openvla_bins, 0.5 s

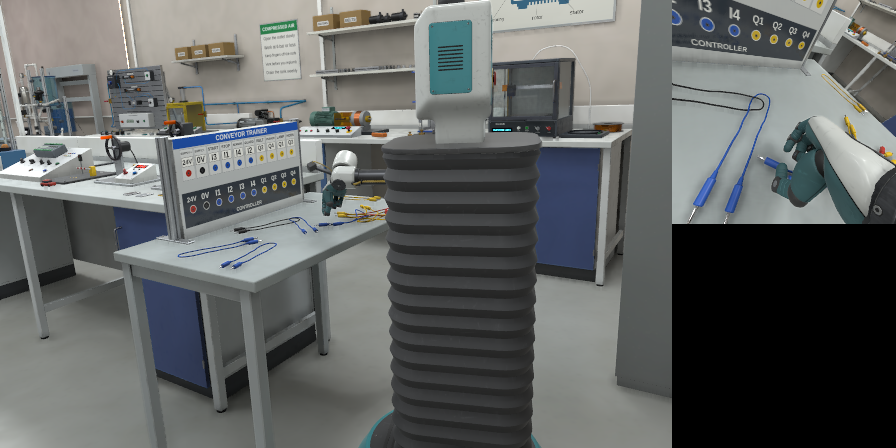R -38 -27 1910, -20 96 21, -13 -24 96, 8, tips 17 30 106, 18 64 108, 6 44 75, -10 40 66, -21 39 60. Base. Camera 1256, -6 -97 -25

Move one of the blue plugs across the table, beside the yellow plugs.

122 156 134 128 130 129 22 128 128 128 128 128 128 128 128 128 128 128 128 128 128 128 128 128 128
